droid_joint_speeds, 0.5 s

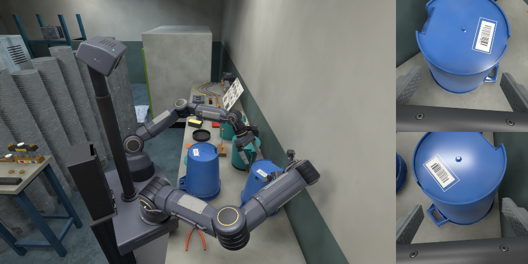R joints 61 55 85 65 136 -83 -61, 561 -370 271, 27 55 -79, 89 -45 0, 105. L joints -9 67 59 60 125 -58 -16, 573 -195 274, 19 -57 -80, -95 -31 0, 105. Torso joints 588. Base. Camera -41 -729 908, 41 74 -54, 88 -48 0

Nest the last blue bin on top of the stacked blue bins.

[0.03, 0.11, -0.06, 0.10, -0.07, 0.15, -0.02, 0.05, 0.05, 0.10, -0.06, 0.08, -0.07, 0.15, 0.01, 0.05, 0.000, 0.000, 0.000, 0.000]
